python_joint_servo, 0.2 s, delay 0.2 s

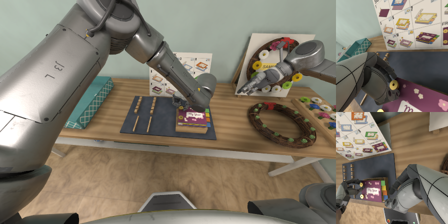R joints 49 87 -53 81 -46 79 -133, 544 -375 236, -38 86 -35, 57 -8 -82, 5, tips 16 35 135, 17 66 135, 7 47 80, -11 44 71. L joints 118 9 -114 100 90 -74 151, 581 -107 102, 0 0 -100, -75 -66 0, 27, tips 15 -29 134, 26 -72 135, 7 -72 135, -11 -44 71. Torso joints 667. Base. Head -3 48. Camera 133 -8 564, 67 -3 -75, -5 -100 0
right.servo_j([0.858, 1.526, -0.933, 1.422, -0.794, 1.380, -2.321])
right.gripper.move(0.005)
right.move_thumb(0.016, 0.035, 0.135)
right.move_index(0.017, 0.066, 0.135)
right.move_middle(0.007, 0.047, 0.080)
right.move_ring(-0.011, 0.044, 0.071)
left.servo_j([2.061, 0.154, -1.986, 1.737, 1.562, -1.298, 2.639])
left.gripper.move(0.027)
left.move_thumb(0.015, -0.029, 0.134)
left.move_index(0.026, -0.072, 0.135)
left.move_middle(0.007, -0.072, 0.135)
left.move_ring(-0.011, -0.044, 0.071)
torso.move(0.667)
base.move(0.000, 0.000, 0.000)
head.move(-0.052, 0.838)

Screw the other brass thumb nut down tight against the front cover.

right.servo_j([0.858, 1.526, -0.933, 1.421, -0.794, 1.380, -2.322])
left.servo_j([2.062, 0.153, -1.986, 1.736, 1.563, -1.299, 2.638])
left.gripper.move(0.024)
left.move_thumb(0.015, -0.031, 0.134)
left.move_index(0.026, -0.070, 0.135)
left.move_middle(0.007, -0.069, 0.136)
left.move_ring(-0.011, -0.043, 0.071)
